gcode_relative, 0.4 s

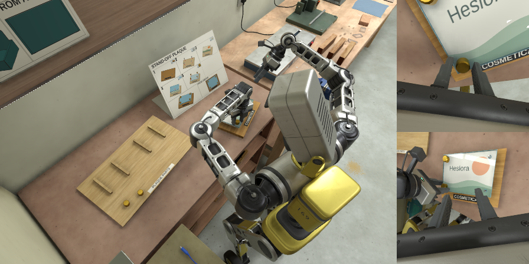R 501 -229 208, 10 58 -81, 67 -64 -37, 43. L 431 -76 61, 0 0 -100, -15 -99 0, 35. Base. Camera -90 514 1030, 48 -33 -81, -57 -82 0

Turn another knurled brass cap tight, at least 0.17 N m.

T2 G91 G1 X-0.1 Y0.0 Z-0.3 A0.0 B0.0 C48.2 S34.5
